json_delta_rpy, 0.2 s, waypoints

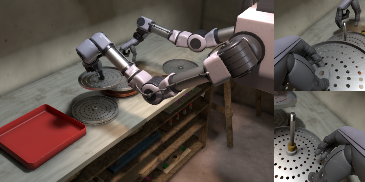R 706 -85 112, -18 26 -95, 80 59 1, 40, tips 16 20 124, 23 74 126, 5 74 125, -11 40 66, -27 38 59. L 660 179 170, -15 -25 -96, -81 58 -3, 23, tips 15 -25 124, 22 -63 125, 5 -62 125, -12 -43 56, -28 -41 50. Base. Camera -219 1122 866, 50 -69 -52, -82 -58 -1

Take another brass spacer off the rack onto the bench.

{"right": {"position": {"x": 6.5, "y": 33.8, "z": 3.0}, "rotation": {"roll": 0.0, "pitch": -0.2, "yaw": -0.1}, "thumb": {"thumb_x": 0.0, "thumb_y": 0.1, "thumb_z": 0.0}, "index": {"index_x": 0.1, "index_y": 0.1, "index_z": 0.0}, "middle": {"middle_x": 0.0, "middle_y": 0.5, "middle_z": 0.2}, "ring": {"ring_x": -0.3, "ring_y": 0.4, "ring_z": -0.5}, "little": {"little_x": 0.0, "little_y": -0.1, "little_z": 0.0}}, "left": {"position": {"x": -4.9, "y": 36.5, "z": -33.7}, "grip": 0.08, "thumb": {"thumb_x": 3.1, "thumb_y": -28.9, "thumb_z": -9.9}, "index": {"index_x": -1.0, "index_y": 17.1, "index_z": -6.3}, "middle": {"middle_x": 0.0, "middle_y": 10.8, "middle_z": -5.0}, "ring": {"ring_x": 0.2, "ring_y": 0.8, "ring_z": 0.7}, "little": {"little_x": 0.3, "little_y": 0.3, "little_z": 0.2}}, "base": {"forward": 0.0, "left": 0.1, "turn_left": 0.0}}
